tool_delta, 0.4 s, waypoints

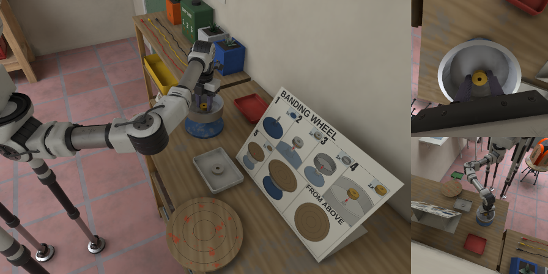R -8 664 836, 0 100 -1, 87 0 -49, 34. Base. Camera 766, 0 71 71, 100 0 0

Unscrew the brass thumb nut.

R501500500500500512511 B500500500
